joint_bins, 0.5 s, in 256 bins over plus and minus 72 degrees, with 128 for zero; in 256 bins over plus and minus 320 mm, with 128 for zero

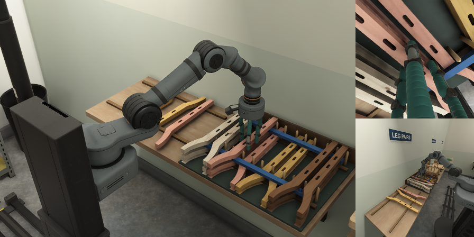R joints 19 0 56 79 -14 53 -33, 629 -195 76, -1 1 -100, 1 -100 -1, 52. Torso joints 784. Base. Camera -531 -949 1159, 58 58 -57, 68 -73 -5

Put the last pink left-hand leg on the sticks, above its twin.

119 125 113 140 127 132 139 113 128 128 128 128
